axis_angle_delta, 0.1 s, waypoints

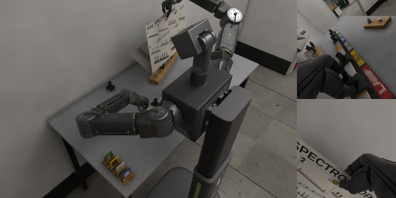R 534 -411 433, 0 0 -100, 100 1 0, 0, tips 13 32 104, 21 41 105, 5 43 104, -9 36 47, -18 35 43. L 365 -17 61, -1 -3 -100, 1 100 -3, 9, tips 13 -23 104, 13 -52 106, 6 -38 53, -9 -36 47, -18 -35 43. Base. Camera -297 689 1113, 47 -53 -71, -75 -66 -1

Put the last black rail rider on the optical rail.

right position: 0.0 0.0 0.1; rotation: -0.05 0.85 -0.53 0.2; gripper: 0.0; thumb: 0.8 2.4 -1.1; index: -0.6 -1.4 -0.7; middle: -0.1 -1.1 -0.8; ring: 0.0 0.0 0.0; little: 0.0 0.0 0.0
left position: 0.0 0.1 0.0; rotation: 0.73 -0.19 0.66 0.2; gripper: 1.1; thumb: 0.0 0.2 0.0; index: 0.0 -0.1 0.0; middle: 0.0 0.0 0.0; ring: 0.0 0.0 0.0; little: 0.1 0.1 0.1
base: 0.1 0.1 0.0
